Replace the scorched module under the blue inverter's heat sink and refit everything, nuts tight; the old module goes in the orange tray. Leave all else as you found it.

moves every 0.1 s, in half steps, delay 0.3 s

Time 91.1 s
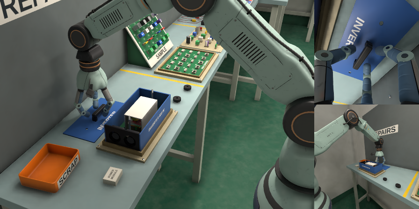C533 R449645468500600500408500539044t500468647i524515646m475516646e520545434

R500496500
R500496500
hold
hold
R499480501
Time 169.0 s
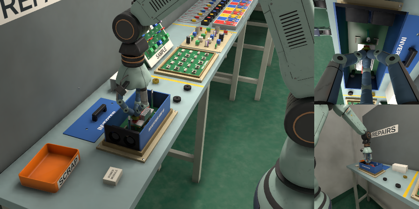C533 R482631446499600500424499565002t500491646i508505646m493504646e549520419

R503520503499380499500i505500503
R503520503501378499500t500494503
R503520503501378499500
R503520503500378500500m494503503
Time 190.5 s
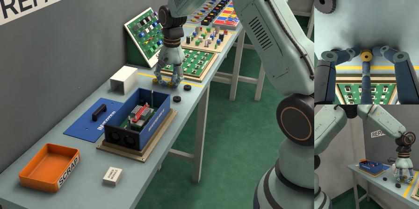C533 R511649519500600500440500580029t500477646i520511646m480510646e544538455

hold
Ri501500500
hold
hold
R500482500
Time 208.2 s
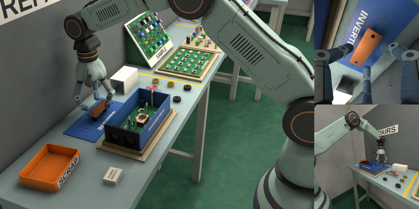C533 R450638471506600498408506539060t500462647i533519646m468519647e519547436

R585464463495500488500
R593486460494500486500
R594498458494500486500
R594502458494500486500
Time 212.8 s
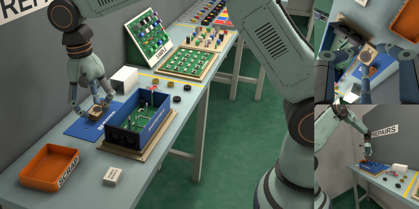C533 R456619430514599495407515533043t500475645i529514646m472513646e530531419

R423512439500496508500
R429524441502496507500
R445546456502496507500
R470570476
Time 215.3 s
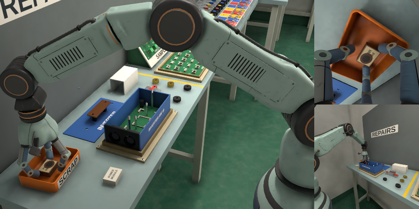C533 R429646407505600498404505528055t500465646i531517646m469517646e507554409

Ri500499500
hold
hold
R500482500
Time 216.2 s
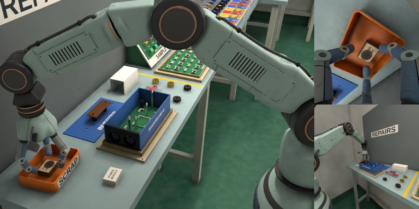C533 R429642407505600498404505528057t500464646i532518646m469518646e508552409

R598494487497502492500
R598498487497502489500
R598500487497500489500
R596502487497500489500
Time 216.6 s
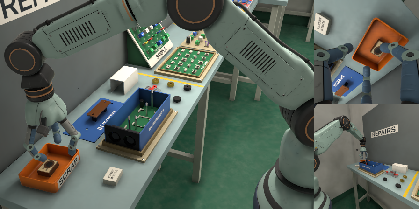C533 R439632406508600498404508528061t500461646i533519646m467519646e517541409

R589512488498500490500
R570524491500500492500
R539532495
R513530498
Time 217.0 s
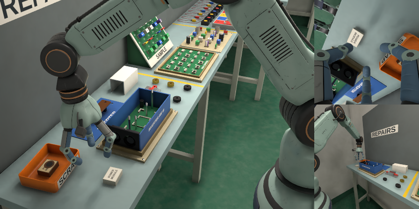C533 R461632403514599495405515528061t500461646i533519646m467519646e529530410

R503518500499500499500
R500506500
hold
hold
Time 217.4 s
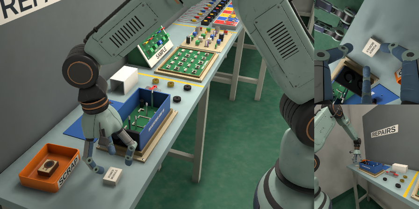C533 R471638401518598495406519528061t500461646i533519646m467519646e532528409

R499518499
R499534499
R499538499
R499530499t500506500i495498500m505497500
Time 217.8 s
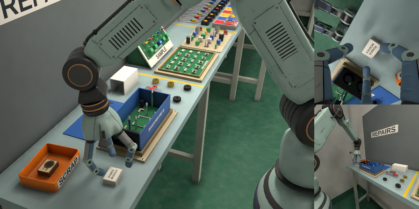C533 R471639401518598494406519528061t500461646i533519646m467519646e531528410

R500520500t500501500i498499500m502499500
Rt500505499i493497499m506496499
R500504500t500505500i496498500m504498500
Rt500504500i499500500
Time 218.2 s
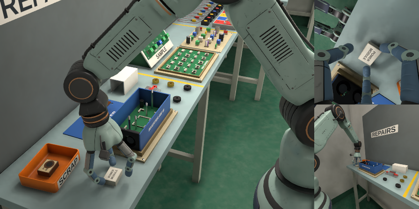C533 R471646401518598494406519528057t500464646i532518646m469518646e528531409

R500500500t500504501i501501501m499501501
R500496500t500499500i498500500m502500500
R500490500t500503499i493497498m506497498
R500488500t500505498i490495497m510495497
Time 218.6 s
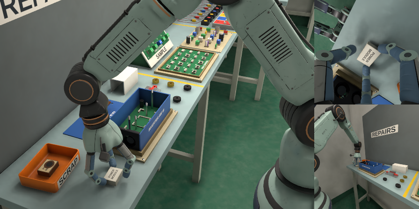C533 R471647401518598495406519528050t500469646i530517646m470516647e527531409

R500492500
Rt500504499i491496498
hold
hold
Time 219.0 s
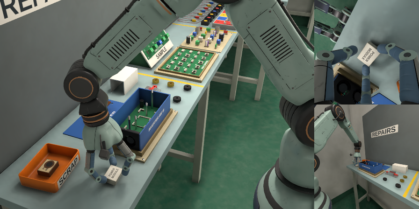C533 R471645401518598494406519528046t500472645i529515646m471514646e528531409

R500482500
R500462500
R500438500
R499420501
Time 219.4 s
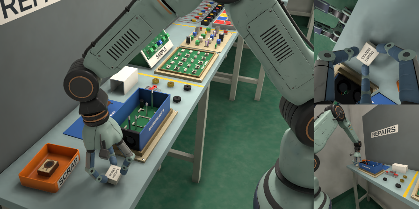C533 R471645401518598494406519528043t500475645i529514646m471513646e528531409

R502410513500502500500
R507414528
R516442557501504499500
R523470582500504497500
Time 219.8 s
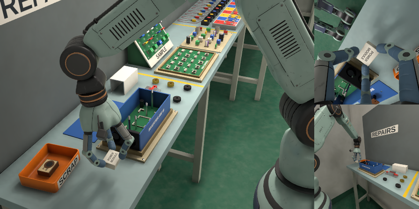C533 R471630402518598494406519528043t500475645i529514646m471513646e534527410

R527490595499504499500
R528498598500506500500
R527500595503506500500
R526500596501506499500
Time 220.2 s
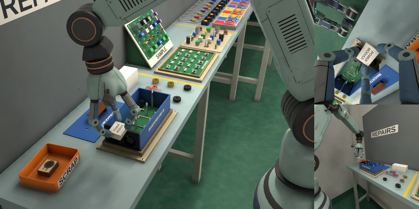C533 R475619415518598493407519531043t500475645i529514646m471513646e542522413

R526500596
R526504596501504499500
R526518588503506500500
R521536575
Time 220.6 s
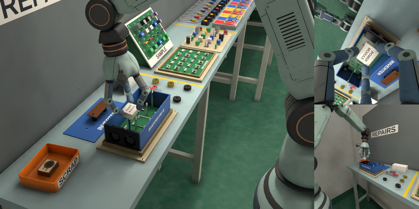C533 R481619437518598492408519535043t500475645i529514646m471513646e545521418

R514558545500502500500
R505574515
R500562500
R500540497
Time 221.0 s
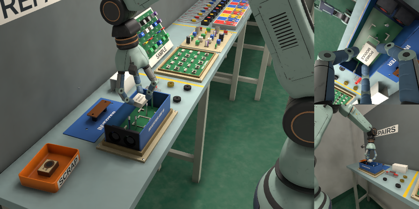C533 R486624454518598492409519538043t500475645i529514646m471513646e544523423

R500518500
R500504500
hold
hold
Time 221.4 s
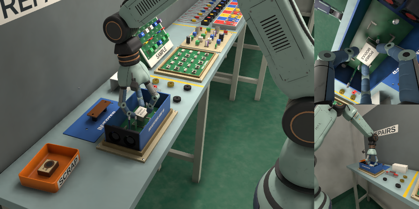C533 R486636455518598492410520538043t500475645i529514646m471513646e539526426

R500500500
R500502500
R500504500500498500500
R500506500
R500508500500498500500
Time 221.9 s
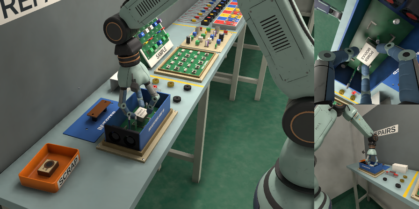C533 R486636455518598492410519538043t500475645i529514646m471513646e539526427

R500508500
R500508500
R500510500
R500510500
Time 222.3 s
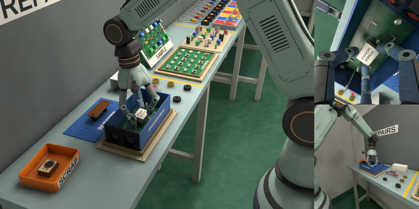C533 R486637455518598492409519537043t500475645i529514646m471513646e538527427

R500510500
R500508500
R500508500
R500508500
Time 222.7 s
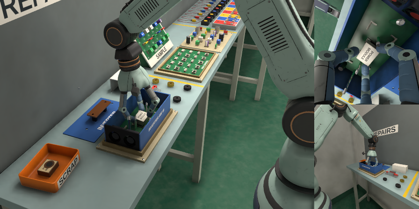C533 R486640455518598493409519537043t500475645i529514646m471513646e537528427

R500506500
hold
R500500500
hold
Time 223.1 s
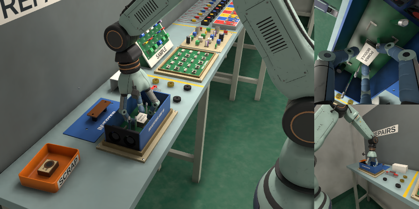C533 R486641455518598492409519537043t500475645i529514646m471513646e536528428

hold
Rt500497501i494500499m506500499
Rt500492502i499503500m501503500
Rt500489502i503505501m497505501
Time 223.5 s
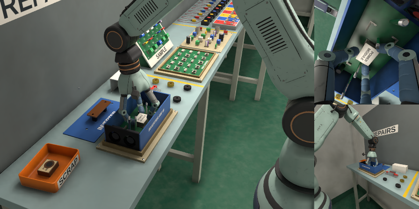C533 R486642455518598493409519537043t500475645i529514646m471513646e536528428

Rt500491501i503505500m497505500
Ri503504500m497505500
Rt500497500m498502500
Rt500497500i501500500m500501500
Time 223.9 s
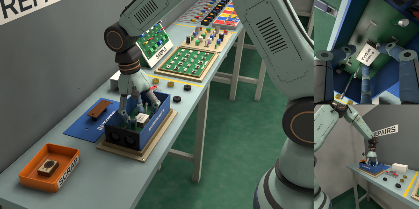C533 R486642455518598493409519537053t500466647i530516647m470516647e536528428

hold
R500498500i499499500m500499500
R500492500
R500476500
R500458500
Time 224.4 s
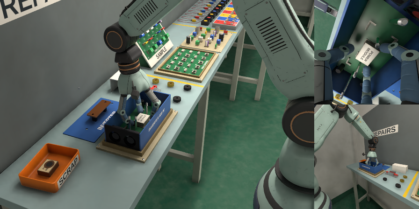C533 R486642455518598492409519537059t500464646i533519647m468519647e536528428

R499432501t500501500
R490416505t500499500i502501500m499501500
R458434516502500504500
R424464531505500510500
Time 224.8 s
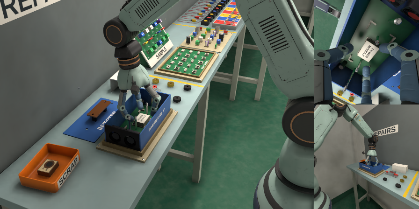C533 R486637455518598493409519537059t500462646i532518647m467518647e538527427

R404488540505500512500
R402500543506502514500
R402508543506502514500
R404518540506500514500
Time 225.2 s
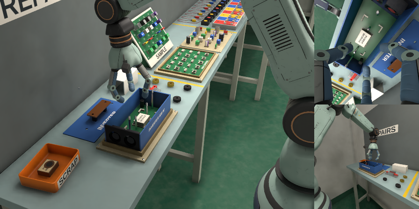C533 R477623459514599494408515537061t500461646i533519647m467519647e539526426

R428546529505500512500
R456570519503500508500
R481566509
R494548503
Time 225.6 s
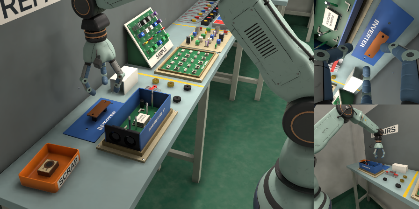C533 R456624468505600498408505538061t500461646i534519647m467519647e527537432

R500524500
hold
hold
hold
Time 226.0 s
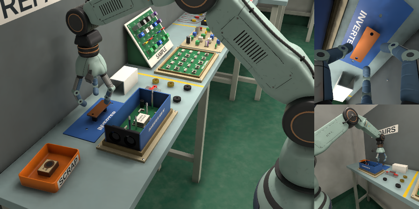C533 R450636471502600499408502538061t500461646i534519647m467519647e521543435

R501514501
R501526501
R501530501
R501524501
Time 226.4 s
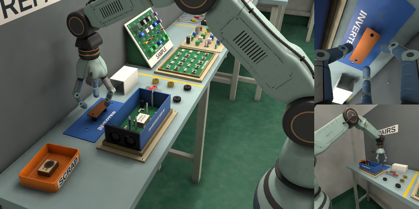C533 R450638471501600500408501538061t500461646i534519647m467519647e521543435

R500514500
R500506500
hold
Rt500506500i495497500m505497500
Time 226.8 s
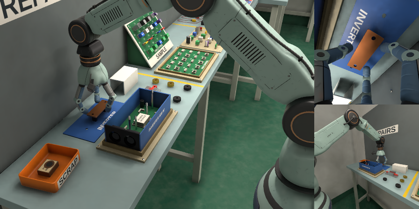C533 R450643471501600500408502538061t500461646i534519647m467519647e520545436

Rt500501500i498499500m502499500
Rt500504499i494496498m506496498
Rt500505500i496498500m504498500
Rt500504500
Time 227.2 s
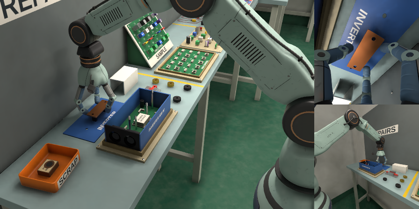C533 R450644471501600500408501538057t500464646i532518647m468518647e520545436

Rt500503501i497499501m503499501
Rt500498500i496498500m504498500
Rt500502499i497498499m503498499
Rt500506498i494496498m506496498
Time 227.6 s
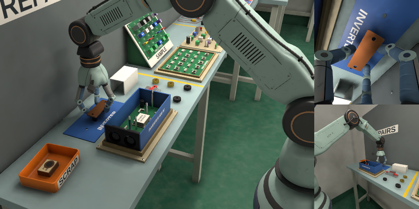C533 R450644471501600500408501538049t500467646i528516646m472516646e520545436

Rt500508498i494496497m506496497
Ri494496498m506496498
R500496500t500507498
R500492500i496495499m504495499
R500490500t500507498i497495499m503495499
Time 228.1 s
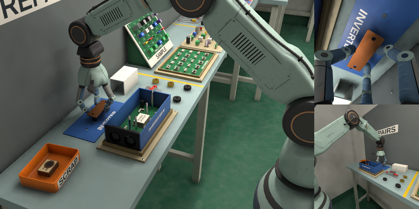C533 R450644471501600500408501538042t500468646i524515646m477515646e520545436

R500488500
Ri496496498m504496498
R500496500
hold
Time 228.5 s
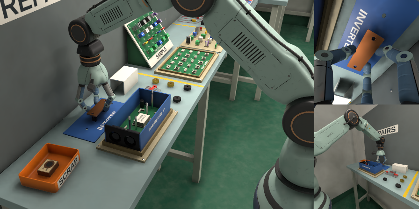C533 R450642471501600500408501538040t500468646i522514645m478514645e520545435

hold
R500480500
R503458497
R515434492
